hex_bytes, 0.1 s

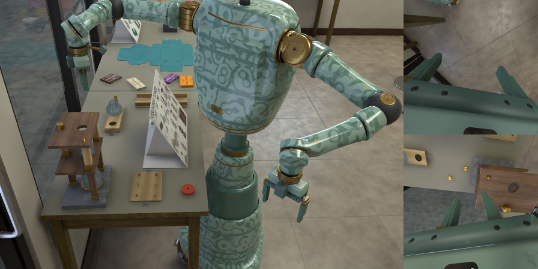R -414 657 1230, 0 100 0, 39 0 -92, 42. L 266 826 795, 0 100 0, 74 0 -67, 110. Base. Camera 1051, 2 58 82, 100 -3 0

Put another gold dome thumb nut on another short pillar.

8097F17FF7FE8057F19EF800800800800800800000800800800
